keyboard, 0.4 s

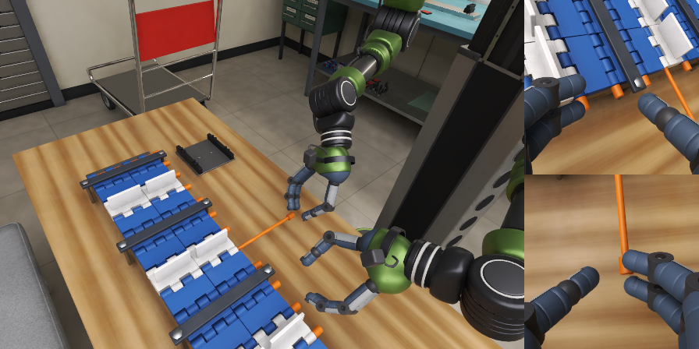R 115 506 450, -42 84 -35, -63 0 77, 18, tips 0 -18 145, 12 17 147, -12 17 147. L 112 455 260, -78 62 7, -16 -31 94, 40, tips 0 29 146, 12 -28 146, -12 -28 147. Base. Camera 581, 4 68 74, 100 -7 0

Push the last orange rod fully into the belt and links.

R> d10 f26 w5 k7 j9 L> x1
